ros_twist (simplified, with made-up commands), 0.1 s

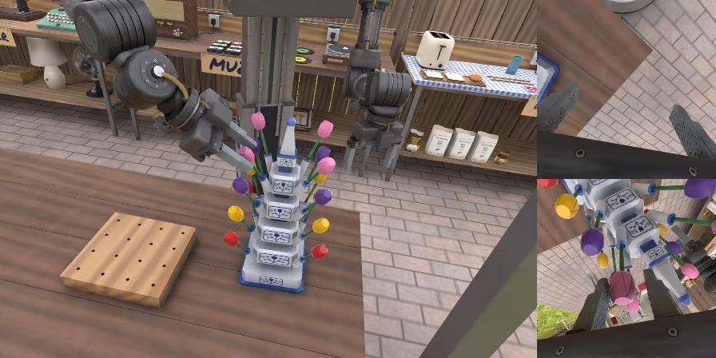R 566 -237 371, 3 74 -67, -88 33 33, 41. L 440 125 222, 0 0 -100, 0 100 0, 110. Camera 1062 -361 691, -76 26 -59, 27 96 7

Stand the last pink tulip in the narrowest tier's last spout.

right_twist: {linear: {x: 0.000, y: 0.000, z: 0.000}, angular: {x: 0.00, y: 0.00, z: 0.00}}
right_gripper: {position: 0.043}
left_twist: {linear: {x: 0.000, y: 0.000, z: 0.000}, angular: {x: 0.00, y: 0.00, z: 0.00}}
left_gripper: {position: 0.110}
